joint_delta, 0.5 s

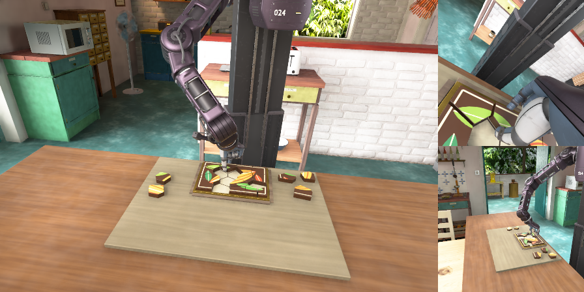R joints 38 44 -84 73 97 -70 -128, 302 -217 35, 0 0 -100, -83 55 0, 17, tips 13 18 104, 13 59 105, 6 38 52, -9 36 47, -18 35 43. Torso joints 925. Base. Camera 1005 -397 497, -86 18 -48, 19 98 4

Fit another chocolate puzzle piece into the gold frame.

R498497500495499502498504t500496500i500504500m500500500r500500500l500500500 B500500500
